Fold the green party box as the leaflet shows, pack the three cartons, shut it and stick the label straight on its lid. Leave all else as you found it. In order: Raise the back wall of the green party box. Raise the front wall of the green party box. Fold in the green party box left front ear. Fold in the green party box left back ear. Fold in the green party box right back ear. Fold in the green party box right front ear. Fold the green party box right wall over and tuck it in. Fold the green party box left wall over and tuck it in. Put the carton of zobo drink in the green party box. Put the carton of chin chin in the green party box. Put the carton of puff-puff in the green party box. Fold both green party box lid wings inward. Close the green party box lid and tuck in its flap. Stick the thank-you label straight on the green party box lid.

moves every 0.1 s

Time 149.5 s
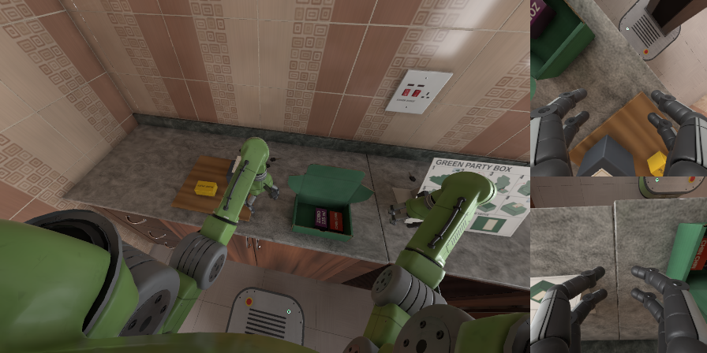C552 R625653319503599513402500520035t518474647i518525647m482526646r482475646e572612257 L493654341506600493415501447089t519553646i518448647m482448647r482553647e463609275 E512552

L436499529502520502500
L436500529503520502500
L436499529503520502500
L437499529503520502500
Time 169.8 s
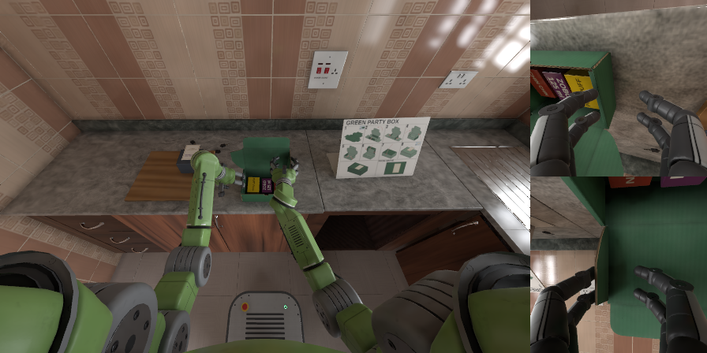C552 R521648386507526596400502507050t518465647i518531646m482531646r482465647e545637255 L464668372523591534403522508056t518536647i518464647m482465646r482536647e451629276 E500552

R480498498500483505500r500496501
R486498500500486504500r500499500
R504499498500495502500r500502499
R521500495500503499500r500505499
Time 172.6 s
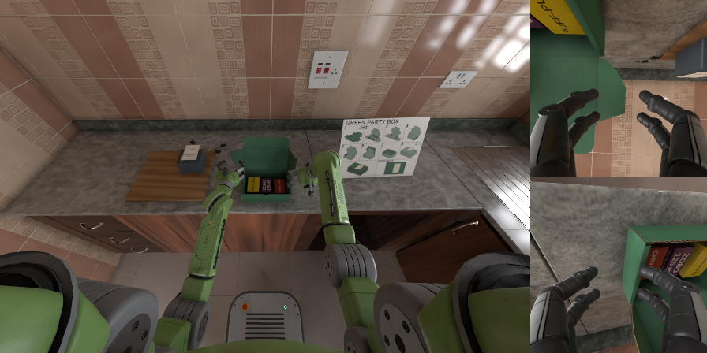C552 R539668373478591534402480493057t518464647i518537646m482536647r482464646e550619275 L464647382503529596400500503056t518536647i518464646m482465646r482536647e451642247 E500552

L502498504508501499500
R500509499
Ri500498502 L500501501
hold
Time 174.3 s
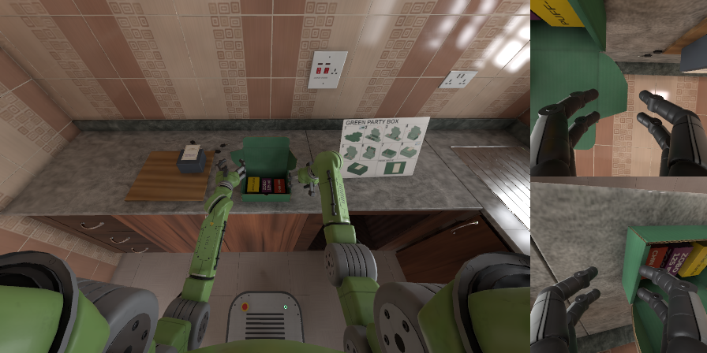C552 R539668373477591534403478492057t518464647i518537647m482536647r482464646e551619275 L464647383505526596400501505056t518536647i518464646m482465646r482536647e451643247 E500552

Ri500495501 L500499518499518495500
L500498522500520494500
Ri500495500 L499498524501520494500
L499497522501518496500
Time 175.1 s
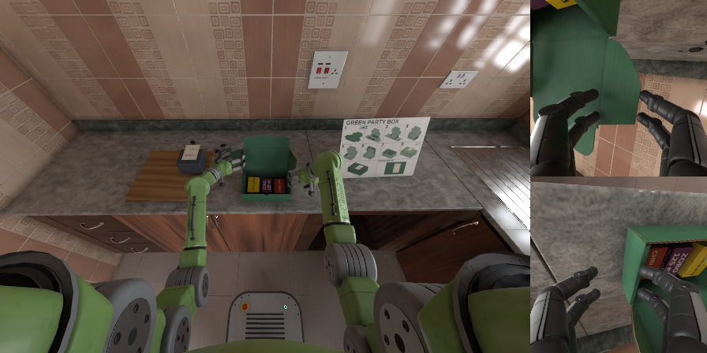C552 R539668372477591534403478492056t518464647i518536646m482536647r482464646e551619275 L468646396544523587410511542056t518536647i518464646m482465646r482536647e449642266 E500552

L513502495499489503500
L511502492499484505500
L510502492499481505500t500498500i500501500m500501500r500498500
L510502493500480505500t500493499i500508499m500508499r500492499
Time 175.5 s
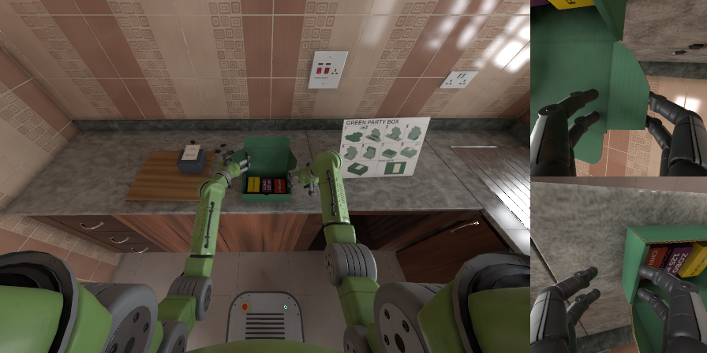C552 R539668373477591534403478492056t518464647i518536646m482536647r482464646e551619275 L471647394525526593403506524060t518541647i518464646m482464646r482536647e452641259 E500552

L510502493501480505500t501485498i500516497m500516497r500483497
L513502492500479506500t501478496i500525494m500525494r500475494
Ri500496502 L516502491500477506500t500483497i500516496m500516496r500484496
L518499490501480505500t500505501i500486503m500486503r500515503
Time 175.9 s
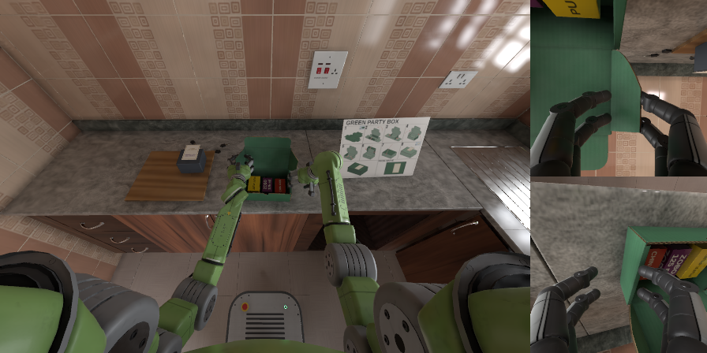C552 R539668373477591534403479493056t518464647i518536646m482536647r482464646e551619275 L474648391495527596400498495023t519525644i518485642m482485642r482516643e455641258 E500552

L520498489502489502500t500513503r500523504
L521498489501500500500t500515503r500523503
L520498490500509498500t500507501r500509501
L520498494500514496500t500503500m500497500r500501500
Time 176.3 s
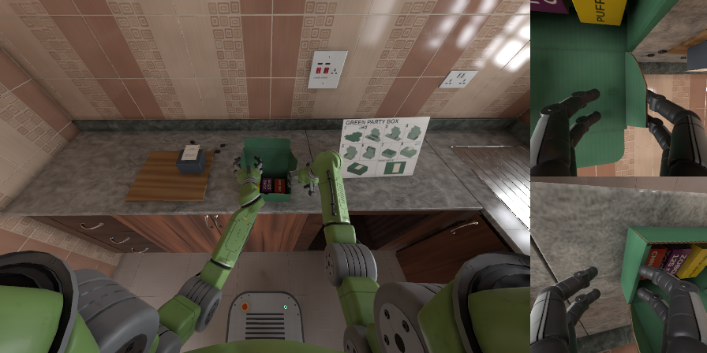C552 R539668373477591534403478492057t518464647i518536647m482536647r482464646e550619275 L482648386491526596400497492060t518541648i518465647m482465647r482539647e456642257 E500552

L520498499500517495500t500499499
L511499500500513496500t500498499r500495499
L493499497501504499500t500496499r500493499
L478501494500496501500t500496500r500491499
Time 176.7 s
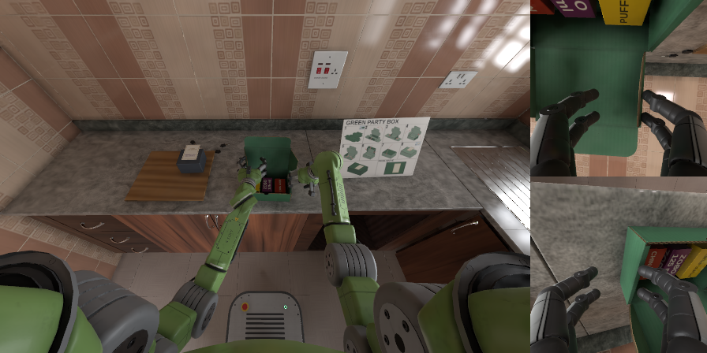C552 R539668373477591534403478492056t518464647i518535647m482536647r482464646e551619275 L486647385507526596400502507059t518540647i518465647m482464647r482540647e454641254 E500552

L473501493500494502500r500492499
L475501489500495501500r500494499
L478500479r500498500
Ri500496501 L484500476t500499500r500501501
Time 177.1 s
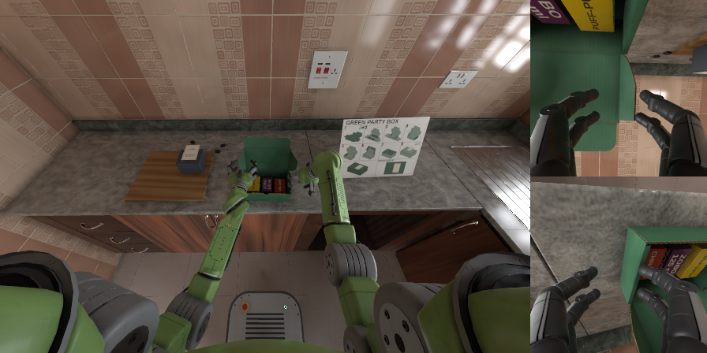C552 R539668373477591534403478492056t518464647i518536647m482536647r482464646e551619275 L476647380501526597400500501056t518537647i518465647m482464647r482533646e451642247 E500552

L492500485r500503501
L498500496
Ri500497501
hold
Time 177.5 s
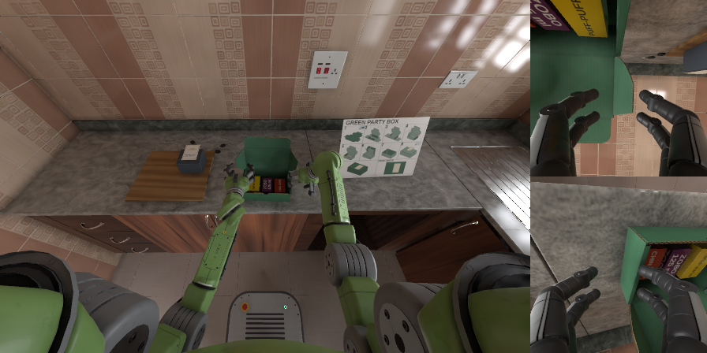C552 R539668373477591534403478493056t518464647i518536647m482536647r482464646e551619275 L474647376501526597400500501055t518536647i518465647m482464647r482535647e450642243 E500552

hold
L508478504490500500500e507497520
L518456508479501501500
L527442511473502501500
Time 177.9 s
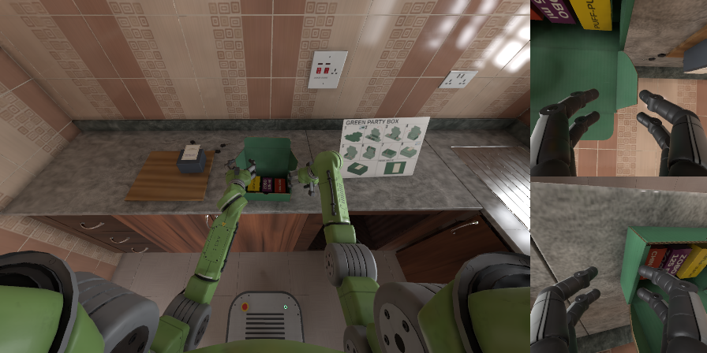C552 R539668373477591534403478493056t518464647i518536647m482536647r482464646e551619275 L477639378501538593400500501055t518536647i518465647m482464647r482536647e453640251 E500552

L528446512471503501500
L530450517469502501500
L532457522468502501500
Ri500497501 L531467524469501501500
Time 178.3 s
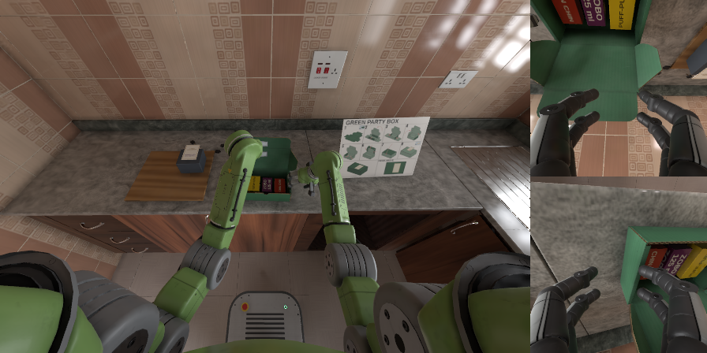C552 R539668373477591534403478493056t518464647i518536647m482536647r482464646e551619275 L489621384502572570400500503055t518536647i518465647m482464647r482536647e465620281 E500552

L530475525471501501500
L527481525474500501500
L523484524477500501500
L517488524483500500500
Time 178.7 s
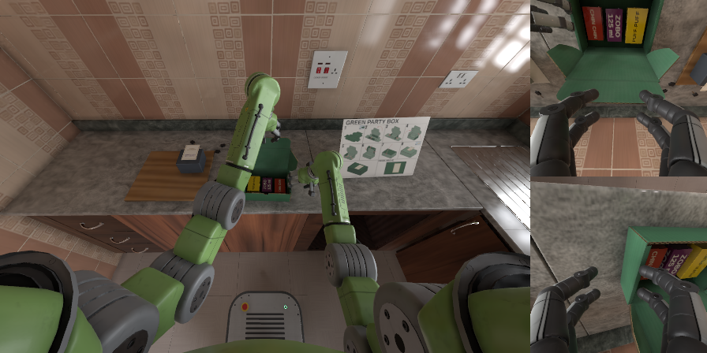C552 R539668372477591534403478492057t518464647i518537646m482536647r482464646e550619275 L500613393501592538400499503055t518536647i518465647m482464647r482536647e474591305 E500552

L510494526491500500500
Ri500496501 L504500525
L501505519
L499511511
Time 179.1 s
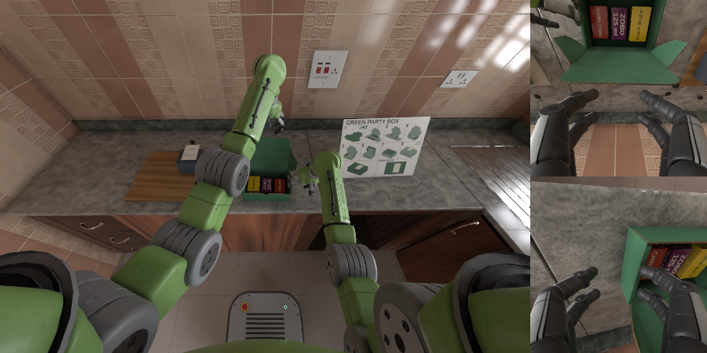C552 R539668372477591534403478492057t518464647i518537646m482536647r482464646e550619274 L503612401500595530400499503055t518536647i518465647m482464647r482536647e477578314 E500552

Ri500495501 L499518505
L499521500
L499517496
L499510490
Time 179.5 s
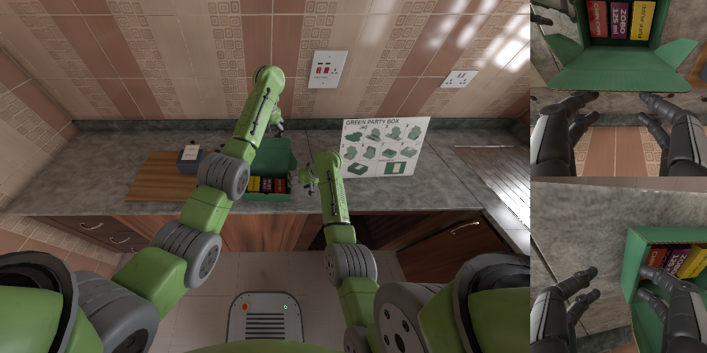C552 R539668372477591534403478492057t518464647i518536646m482536647r482464646e550619275 L503619402501595531400500503055t518536647i518465647m482464647r482536647e477583314 E500552

Ri500495502 L499506480
L498505473
L498505471
L499506473i500499500
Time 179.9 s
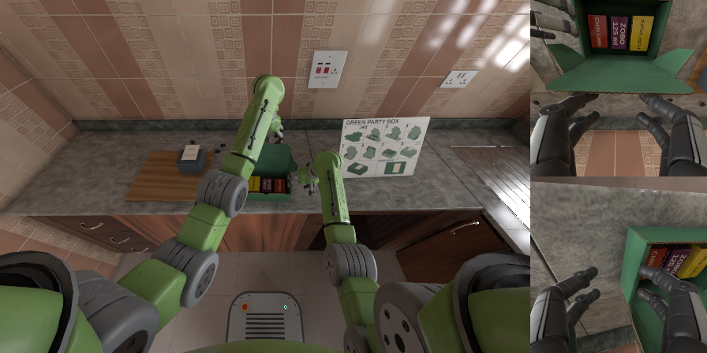C552 R539668372477591534403478492056t518464647i518536647m482536647r482464646e550619275 L502621393501595532400500503056t518536647i518464647m482464647r482536647e475590307 E500552

L499508475
L499511476
L499515478
Ri500495501 L499520482
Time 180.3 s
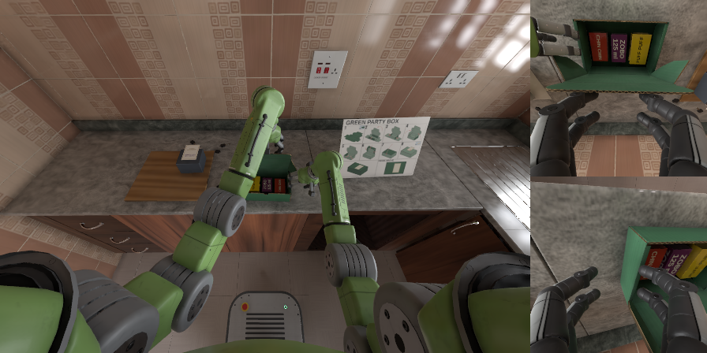C552 R539668372477591534403478492056t518464647i518536647m482536647r482464646e550619275 L502625383501595532400500503056t518536647i518464647m482464647r482536647e474597299 E500552

L499524486501500500500
L499527489507500500500
L499527492516500500500
L499524495525500499500
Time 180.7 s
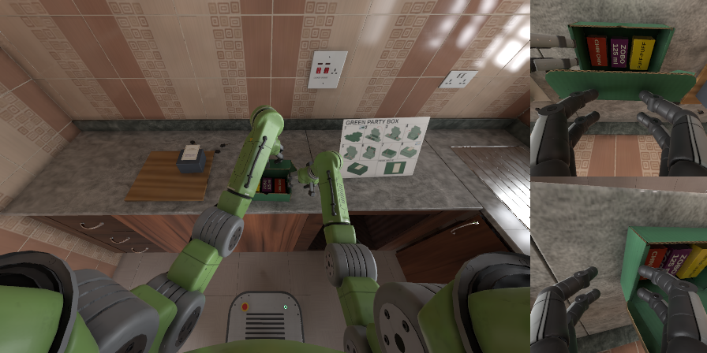C552 R539668373477591534403478492056t518464647i518536647m482536647r482464646e550619275 L502632379502591542400500503056t518536647i518464646m482464647r482536647e472609290 E500552

L499521497531500499500t500501500
L499519498534500499500
Ri500496500 L499518500535500499500
Ri500497500 L498518503535500500500
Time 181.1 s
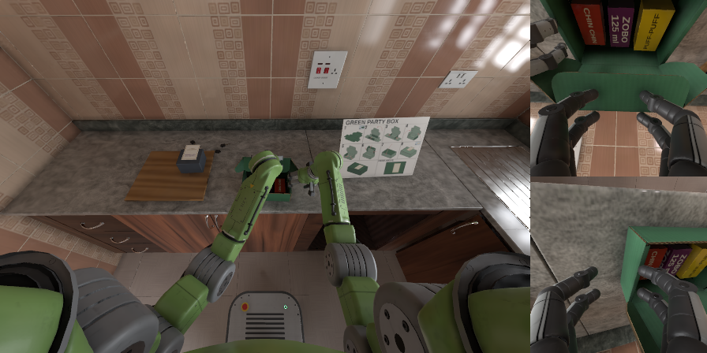C552 R539668373477591534403478493056t518464647i518535647m482536647r482464646e550619276 L502638378503564577400501503056t518536647i518464646m482464647r482536647e465629269 E500552

L498518508535500500500
L500513507523500500500i500499501
Ri500497501 L501501501498500500500
L501490497478500501500t500499500e513485525
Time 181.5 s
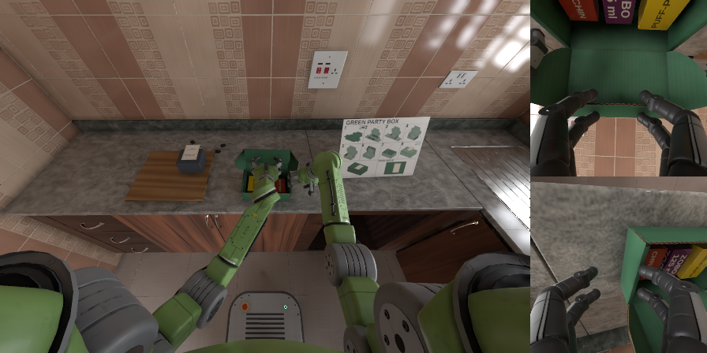C552 R539668373477591534403479493055t518464647i518535646m482536647r482464646e551619275 L502641380503542591400501503058t518537647i518463647m482464647r482536647e461636261 E500552

R500508499 L500487495468501501500i500501500e518476538
L498486494466501501500
L495484493465501502500
Ri500497502 L491484490465501502500
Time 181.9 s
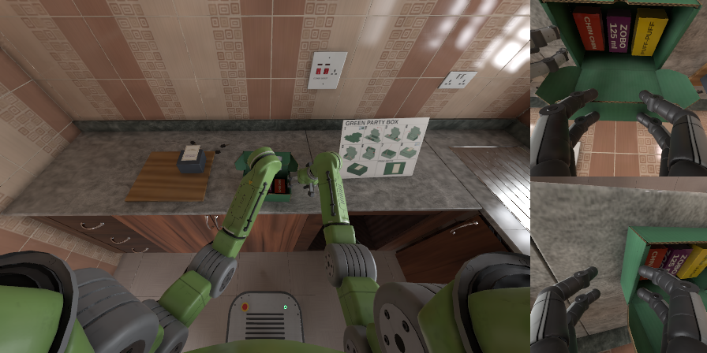C552 R539669373477591534403478493056t518464647i518536646m482536647r482464646e550619275 L501638376502577564400500503056t518536647i518464647m482464647r482535647e467625276 E500552

L487482489465500501500r500501500
Ri500497502 L487484490471500501500
L491490495484500501500
hold
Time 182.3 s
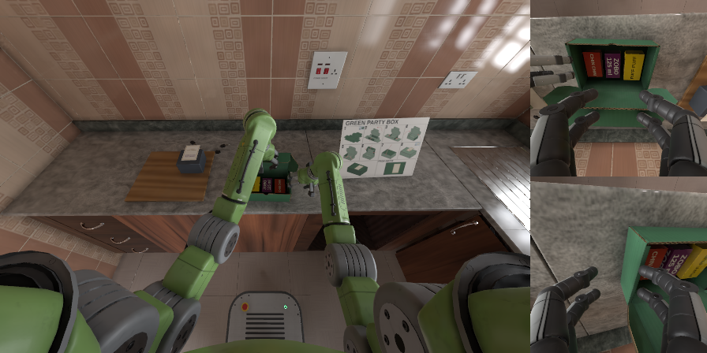C552 R539669372477591534403478492056t518464647i518536646m482536647r482464646e550619275 L497633372501595532400500504056t518536647i518464647m482464647r482536647e469609289 E500552

hold
hold
hold
Rt500495500i500503502m500505500r500495500 L486491501501501497500t500505500i500496500m500495500r500506500
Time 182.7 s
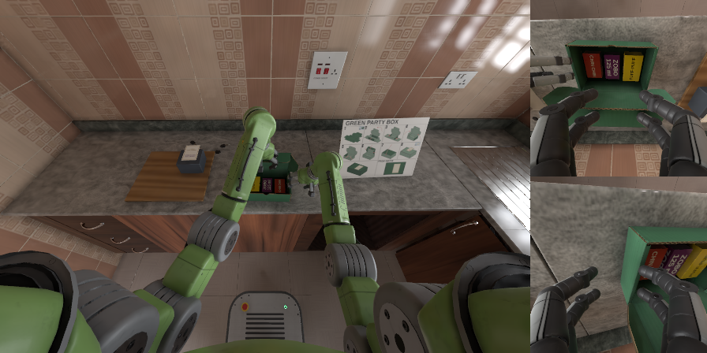C552 R539669372477591534403478492056t518464647i518536647m482536647r482464646e550619275 L497632372501595531400500503056t518536647i518464647m482464647r482536647e469608289 E500552

R499507498t500490500i500510502m500511500r500489500 L472483502502503494500t500511500i500490500m500489500r500513500
R500500496500503497500t500485500i500518501m500516500r500484500 L463482504502505493500t500516500i500485500m500484500r500517500
R501493492500504498500t500483500i500526500m500518500r500482500 L461489505501508494500t500517500i500482500m500482500r500517500
R505486489501503498500t500487500 L459495506500511496500t500512500
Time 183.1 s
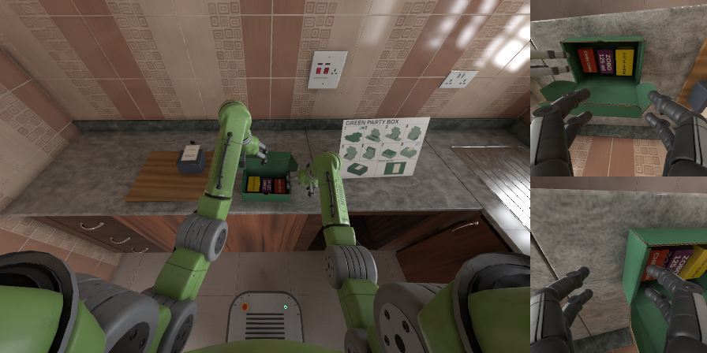C552 R539668370479592534402479495087t518449647i518552648m482550647r482450647e550619272 L484627373511594533401508511085t518551647i518450647m482449647r482552647e461608288 E500552

R511484485i500508499 L457499506500514497500t500507500i500492499
R518486486500498500500i500499499 L457501506500515497500
R524486491499495501500 L458503507500516498500
R535483497498490502500m500501500 L462505510500515498500
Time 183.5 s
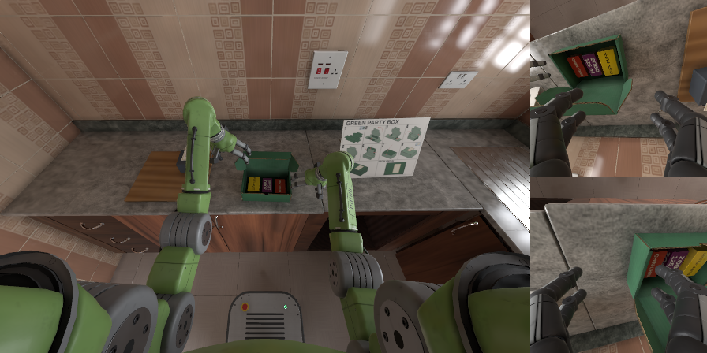C552 R546662366478592534402480493101t518442647i518559647m482557647r482443647e552618269 L467627376522593529406512531100t518558647i518442647m482443647r482557647e452607291 E500552

R543478503498486503500i500499500 L467509514500514498500
R542474512500483503500 L474512518500512497500r500501500
R533473521501482502500 L480514522501511497500
R522474532503481502500 L485517527502511496500
